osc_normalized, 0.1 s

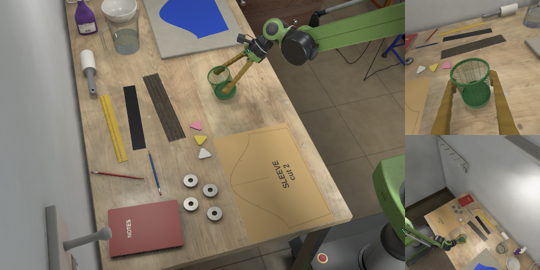R 578 -575 83, 72 1 -69, 1 -100 0, 82. Camera 931 426 1163, -16 -58 -80, -96 27 0

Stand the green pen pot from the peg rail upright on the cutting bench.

[-0.008, 0.004, -0.015, -0.008, -0.115, -0.001, -0.51]
